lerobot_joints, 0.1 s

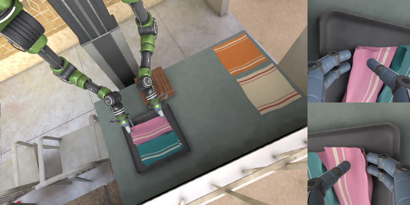R joints -35 -21 106 -47 -44 -119, 414 -88 42, 31 1 -95, -95 7 -31, 27, tips 0 -23 146, 12 21 147, -12 21 146. L joints -29 -23 107 -45 -40 -123, 416 119 42, 31 1 -95, 95 8 31, 27, tips 0 22 146, 12 -22 147, -12 -21 147. Torso joints 720. Base. Camera 813 132 1081, -43 -2 -90, 39 90 -20
{"right_j1.pos": -34.6, "right_j2.pos": -20.9, "right_j3.pos": 106.2, "right_j4.pos": -47.1, "right_j5.pos": -44.2, "right_j6.pos": -118.6, "right_grip.pos": 21, "right_thumb_x.pos": 0.0, "right_thumb_y.pos": -22.7, "right_thumb_z.pos": 145.5, "right_index_x.pos": 11.5, "right_index_y.pos": 21.1, "right_index_z.pos": 146.8, "right_middle_x.pos": -11.5, "right_middle_y.pos": 21.4, "right_middle_z.pos": 146.3, "left_j1.pos": -28.7, "left_j2.pos": -22.8, "left_j3.pos": 107.5, "left_j4.pos": -44.9, "left_j5.pos": -40.3, "left_j6.pos": -122.9, "left_grip.pos": 21, "left_thumb_x.pos": 0.0, "left_thumb_y.pos": 22.4, "left_thumb_z.pos": 145.6, "left_index_x.pos": 11.5, "left_index_y.pos": -21.6, "left_index_z.pos": 147.1, "left_middle_x.pos": -11.5, "left_middle_y.pos": -21.4, "left_middle_z.pos": 146.6, "t1.pos": 719.9, "forward.pos": 0.0, "left.pos": 0.0, "turn_left.pos": 0.0}

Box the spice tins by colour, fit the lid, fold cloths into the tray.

{"right_j1.pos": -33.5, "right_j2.pos": -20.2, "right_j3.pos": 108.4, "right_j4.pos": -38.7, "right_j5.pos": -48.5, "right_j6.pos": -127.3, "right_grip.pos": 22, "right_thumb_x.pos": 0.0, "right_thumb_y.pos": -22.9, "right_thumb_z.pos": 145.6, "right_index_x.pos": 11.5, "right_index_y.pos": 21.4, "right_index_z.pos": 146.9, "right_middle_x.pos": -11.5, "right_middle_y.pos": 21.6, "right_middle_z.pos": 146.5, "left_j1.pos": -27.2, "left_j2.pos": -21.9, "left_j3.pos": 109.8, "left_j4.pos": -35.1, "left_j5.pos": -45.4, "left_j6.pos": -132.5, "left_grip.pos": 22, "left_thumb_x.pos": 0.0, "left_thumb_y.pos": 23.5, "left_thumb_z.pos": 145.9, "left_index_x.pos": 11.5, "left_index_y.pos": -21.6, "left_index_z.pos": 146.4, "left_middle_x.pos": -11.5, "left_middle_y.pos": -21.3, "left_middle_z.pos": 146.9, "t1.pos": 719.9, "forward.pos": -0.1, "left.pos": 0.2, "turn_left.pos": 0.0}
